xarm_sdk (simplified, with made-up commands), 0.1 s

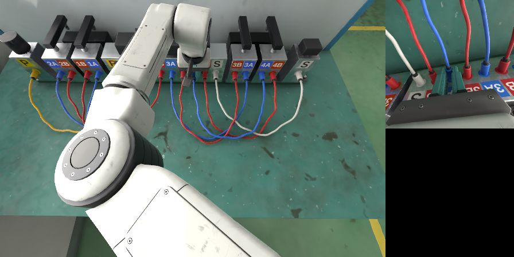R 901 190 84, 24 -1 -97, 1 100 0, 15. Base. Head 0 67. Camera 499 195 542, 39 0 -92, 0 -100 0
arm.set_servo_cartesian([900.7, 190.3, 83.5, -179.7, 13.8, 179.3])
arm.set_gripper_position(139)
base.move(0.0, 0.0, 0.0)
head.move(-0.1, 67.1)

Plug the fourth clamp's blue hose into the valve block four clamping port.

arm.set_servo_cartesian([918.0, 191.3, 85.6, -179.8, 17.3, 179.8])
arm.set_gripper_position(3)
